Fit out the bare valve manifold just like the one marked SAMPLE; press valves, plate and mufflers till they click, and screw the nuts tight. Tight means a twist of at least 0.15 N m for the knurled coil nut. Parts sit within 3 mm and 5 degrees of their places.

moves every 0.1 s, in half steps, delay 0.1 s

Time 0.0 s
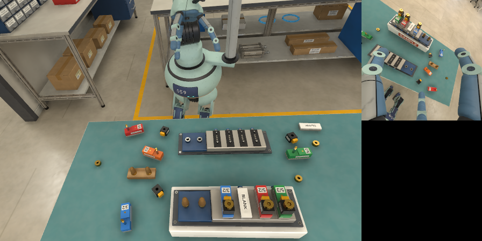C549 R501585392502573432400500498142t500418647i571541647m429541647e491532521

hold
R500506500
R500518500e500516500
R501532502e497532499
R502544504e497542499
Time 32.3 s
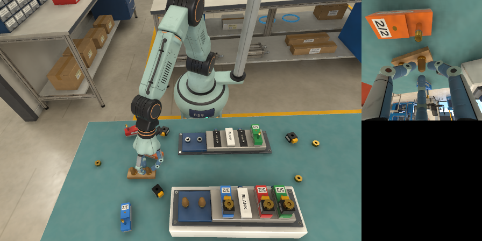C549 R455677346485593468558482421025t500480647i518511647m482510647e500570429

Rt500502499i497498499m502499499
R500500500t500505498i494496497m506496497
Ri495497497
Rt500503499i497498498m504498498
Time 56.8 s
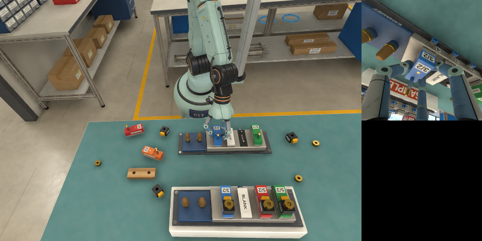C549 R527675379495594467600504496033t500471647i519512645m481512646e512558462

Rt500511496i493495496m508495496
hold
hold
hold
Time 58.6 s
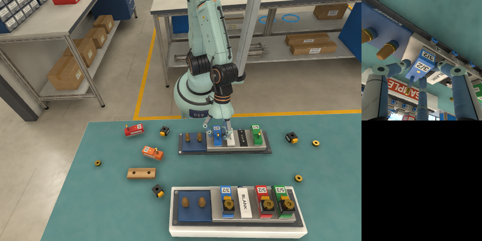C549 R527674379495594467600504496043t500466647i522515645m477516645e512558463

R496462502500502500500
R484440504501506497500t500501500m498500501
R463428506503512492500t500497500i504502500m495502501
R428436513503522489500t500497500i504502500
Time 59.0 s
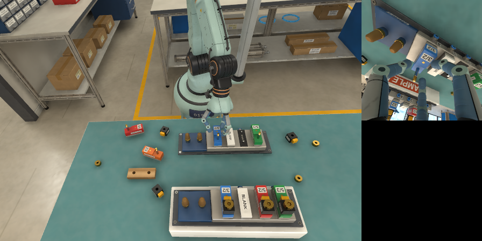C549 R523662379496595468600501491048t500467647i527516646m474516646e511558472

R402458519503532487500m496501500
R391474520502538490500
R388484522502542495500
R388492522501546497500
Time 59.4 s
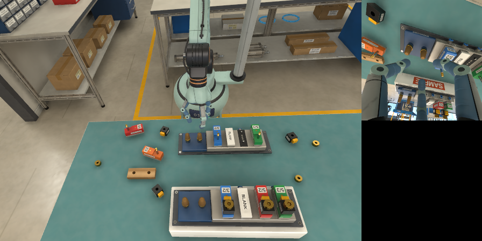C549 R500655384496595470593493465054t500464647i530518646m470517646e518558480

R389496521497548499500
R389500524494550501500
R389502524491550500500
R390506523491550500500
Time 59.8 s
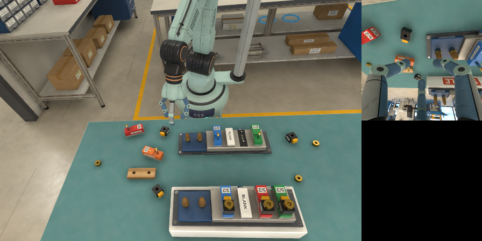C549 R479655388488594469578489438054t500464647i530518646m470517646e524558477

R392508522494548501500
R391508520503544494500
R390510518515542485500
R392518518527538477500
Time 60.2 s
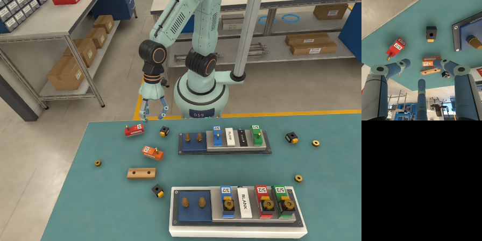C549 R456656393483595473552485416054t500464647i530518646m470517646e524558467

R400524516532534475500
R417530514528528476500
R436534511520520483500
R461534507513512491500
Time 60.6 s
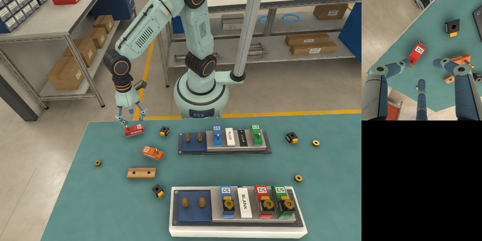C549 R436661397498600496529496404054t500464647i530518646m470517646e504562448

R481530503505506497500
R496518500
hold
R500500500501500502500
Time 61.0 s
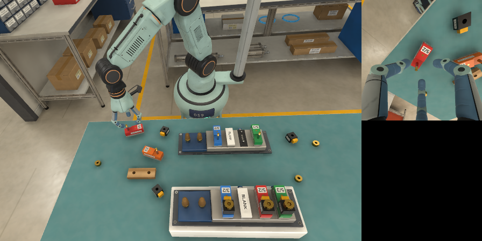C549 R432666397500600499525499403054t500464647i530518646m470517646e496565442

hold
hold
R505518497
R509536495
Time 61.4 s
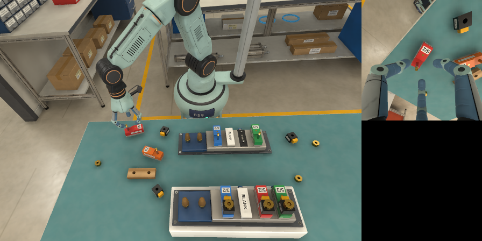C549 R433667397500600500525500403054t500464647i530518646m470517646e496565442

R504546495
R501546497
R500542500499502498500
R501538502t500506500i495497500m505497500
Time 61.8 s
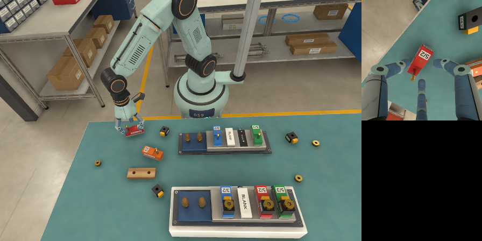C549 R433676397500600500525500403054t500464647i530518646m470517646e494566440

R500530500500500500500t500512500i490494500m510494500
R500524500t500512500i490494500m510494500
R500514500t500509500i490494500m510494500
Rt500499499i490493500m499500500
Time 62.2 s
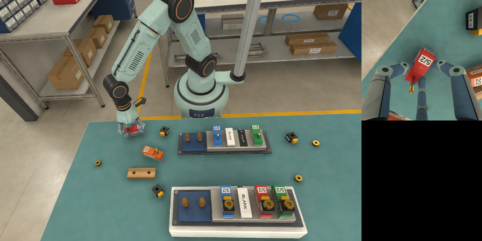C549 R433682397500600500525500403038t500472648i522514647m478514647e491568437

Rt500506497i498497498m502497498
Rt500510496i496495496m506494496
Rt500514496i494493495m511492495
Rm509492496
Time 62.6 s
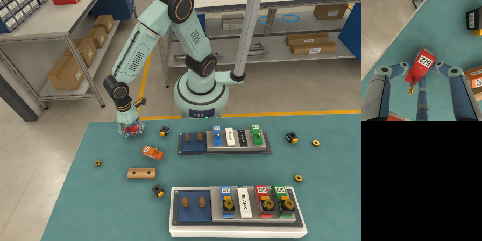C549 R433682397500600500525500403034t500472647i519513646m480513646e491568437

Rt500512496i494492496
Rm505492497
hold
Ri496491497m504491497
R500498500
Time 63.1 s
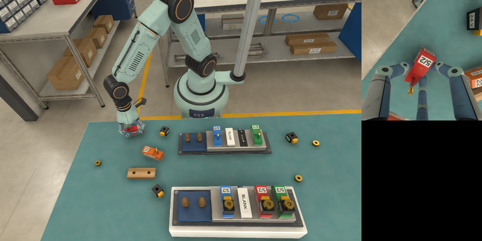C549 R433682397500600500525500403032t500472647i518513645m482513645e491568437

R502486499498498501500
R510468497498496501500
R531452495494492505500
R555442494489486513500i497491497m503491497
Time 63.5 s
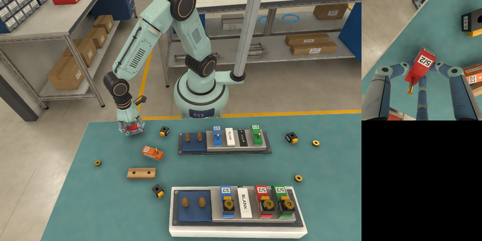C549 R435678396499600499527499404032t500472647i518513646m482513645e493567438

R577444492482482518500
R589452490477478521500
R594458490474474520500
R596462489475472517500i493494497m507494497
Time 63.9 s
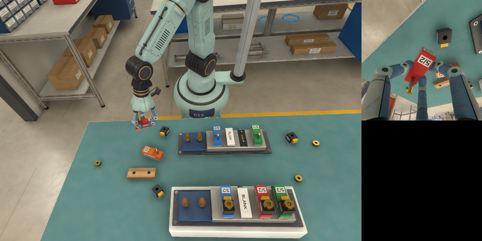C549 R452667394486598483542490410032t500471647i518512645m482512645e511560453

R596464486485472510500
R600466484495468503500
R602468483504466498500
R600470484509466495500
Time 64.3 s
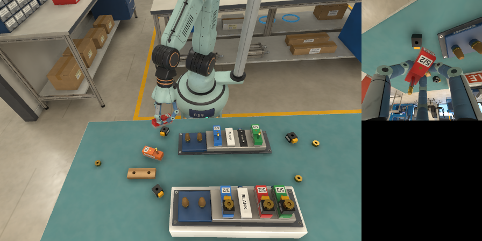C549 R476658390485595471564487424030t500472647i516513645m484513645e524558474

R602472483509464495500
R603472481507464496500
R604474483504464495500i496493497m504492497
R605476482501462497500
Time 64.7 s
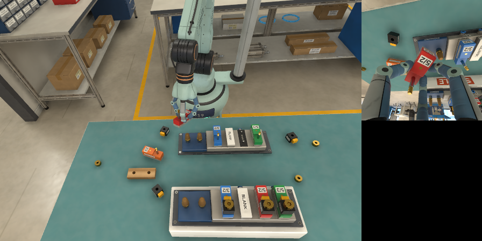C549 R498653387494596473581489443030t500472647i516513645m484513645e519558482

R605480482497462499500
R606484483497464499500
R608488482501466497500
R605494482505468497500
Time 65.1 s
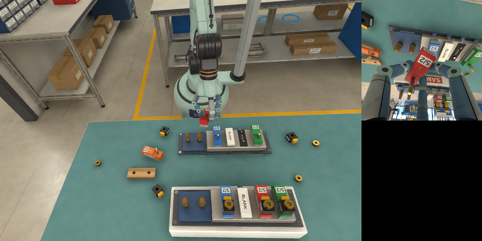C549 R519649383500596471593489464030t500472647i516513645m484513645e512558483

R604504480516470501500
R602514479527470504500
R597532479532474506500i497492497m504491497
R587552480531476509500
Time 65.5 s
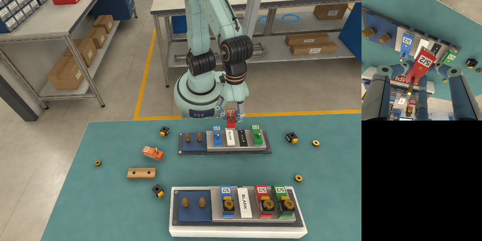C549 R543652379503599488599496486030t500472647i516513645m484513645e511558462

R561564487524482508500
R532564492515488503500
R514550497507492501500
R504532498
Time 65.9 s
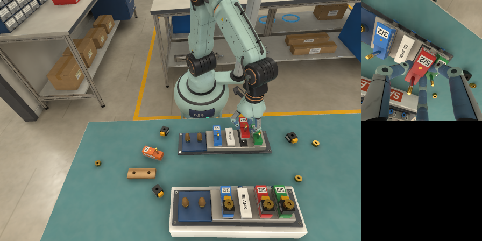C549 R552664378499600501600501496030t500472647i516512645m484513645e517561448

R500514500
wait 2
R500500500
Ri498492498m503491497
R500504500
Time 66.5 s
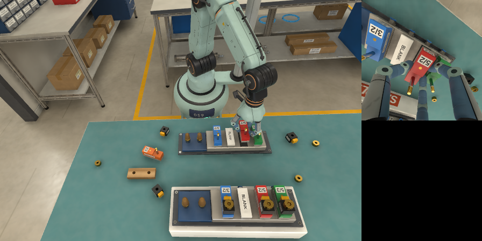C549 R552667378499600501600501497030t500472647i516512645m484512645e518562445

R500508500499500503500
R501510497497500504500
R501510497497500504500
R502510499497500504500
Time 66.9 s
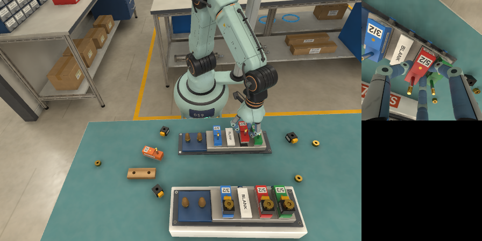C549 R552669377497600500600503497030t500471647i516512645m484512645e519562444

R502510499
R500510500499500503500
R500512500
R500512500
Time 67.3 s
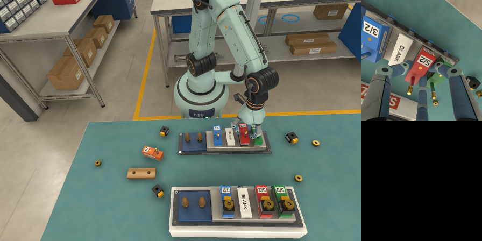C549 R552672377495600499600505497030t500471647i516512645m484512645e520563443

R500510500
R498510501
R498510501i499492498m502491497
R500514500
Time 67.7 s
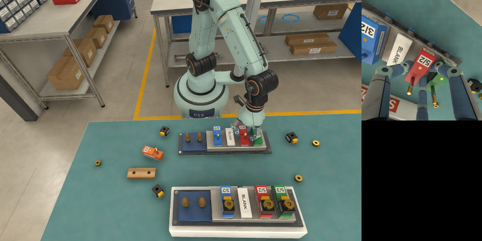C549 R552673377495600499600505497030t500471647i516512645m484512645e520563442

R500498500
hold
hold
hold
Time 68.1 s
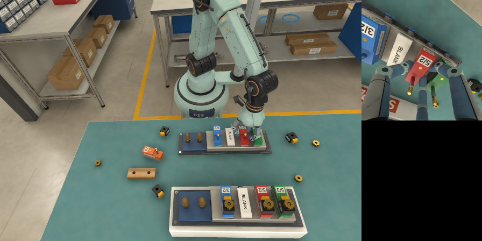C549 R552673377495600499600505497030t500471647i517512645m484512645e520563442

hold
hold
R500496500
R500494500
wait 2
R500496500t500507498i500496499m501496499
R500498500t500501500i500500499m501500500
Rt500498500i502501500m498501500
Rt500496500i504502500m496502500
Rt500495499i508504500m492502500
Rt500497499i511504501m489502501
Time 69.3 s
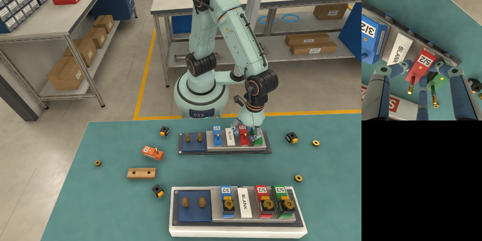C549 R552673377495600499600505497036t500468648i518513645m481515645e520563442

Rt500500499i512504501m492501501
R499498503t500502500i512504502m496501501
R501484502i509504502
R503464501t500501500i506503502
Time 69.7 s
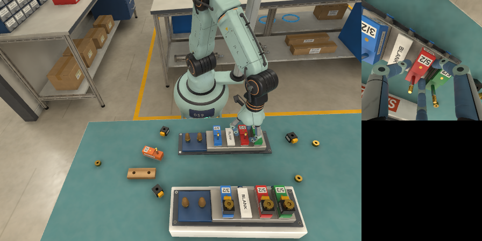C549 R552672377495600499600505497050t500468647i531517646m473516646e520563443

R509440500493502495500i498500501
R523426501486504489500i496499500m499500501
R551434503475504482500
R581458503467506475500i497499499
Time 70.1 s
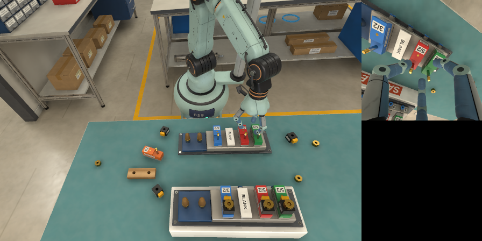C549 R556659377501600491600499495050t500468647i530517647m472516647e517561449

R602482501476508476500
R614498499493510481500
R620514497502510486500
R618526498506510490500
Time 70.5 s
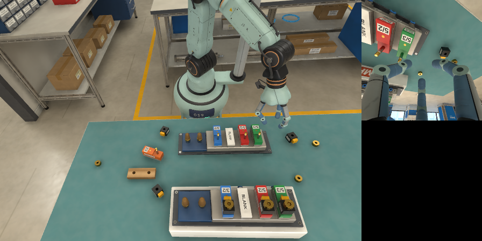C549 R582656377515596477598482488049t500468647i528517646m472516647e519561449

R605544498517510502500
R588560495528510515500
R561566496530506518500
R535564498524504517500
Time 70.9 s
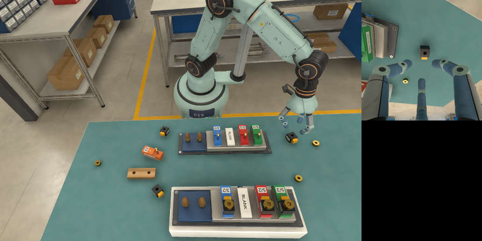C549 R601668377505600493598494479049t500468647i528517646m472516647e538570433

R515550499514504511500
R504536500
R500520500
R499506498500500500500
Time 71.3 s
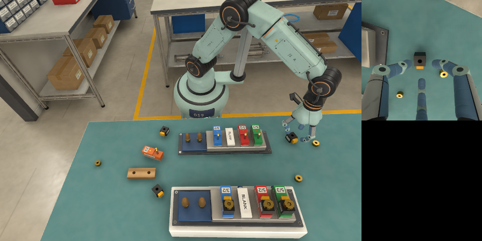C549 R603676377500600500597500477049t500468647i528517646m472516647e544575428

hold
R500500500
R498500501
R495508503
R490518503
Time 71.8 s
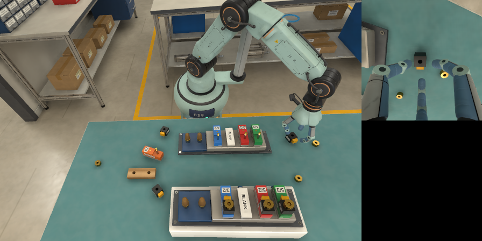C549 R603676377500600500597500477049t500468647i528517646m472516647e544575428

R494526501
R498530501500502500500t500506500i495497500m506496499
R500528500t500512500i490494500m511493499
R500520500t500512500i490494500m511494500
